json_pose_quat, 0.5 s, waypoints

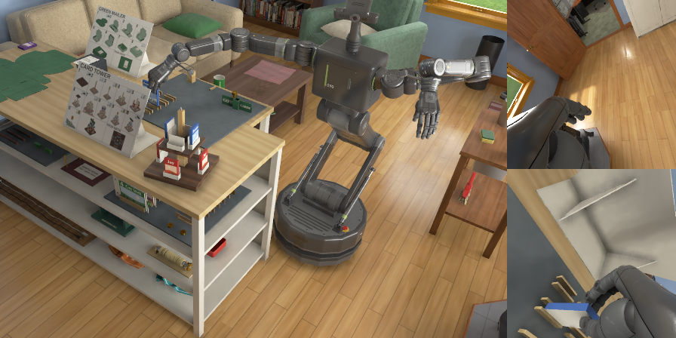R 521 -740 109, 2 -45 -89, 100 4 0, 8, tips 15 33 124, 24 56 126, 6 56 125, -10 42 57, -22 42 52. L 276 428 293, 0 0 -100, -86 -50 0, 96, tips 15 12 123, 21 -106 124, 4 -106 125, -13 -107 122, -28 -104 102. Base. Camera 1877 782 1183, -66 -45 -60, -60 80 7
{"right": {"position": [0.521, -0.740, 0.109], "rotation": [0.170, 0.673, 0.702, -0.160], "gripper": 0.008, "thumb": [0.015, 0.033, 0.124], "index": [0.024, 0.056, 0.126], "middle": [0.006, 0.056, 0.125], "ring": [-0.010, 0.042, 0.057], "little": [-0.022, 0.042, 0.052]}, "left": {"position": [0.276, 0.428, 0.293], "rotation": [0.001, 0.867, -0.498, 0.000], "gripper": 0.096, "thumb": [0.015, 0.012, 0.123], "index": [0.021, -0.106, 0.124], "middle": [0.004, -0.106, 0.125], "ring": [-0.013, -0.107, 0.122], "little": [-0.028, -0.104, 0.102]}, "base": [0.000, 0.000, 0.000]}

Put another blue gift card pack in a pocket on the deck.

{"right": {"position": [0.521, -0.739, 0.230], "gripper": 0.000, "thumb": [0.016, 0.045, 0.121], "index": [0.023, 0.050, 0.124], "middle": [0.005, 0.051, 0.123], "ring": [-0.010, 0.042, 0.056], "little": [-0.021, 0.042, 0.051]}, "base": [0.000, 0.000, -0.001]}
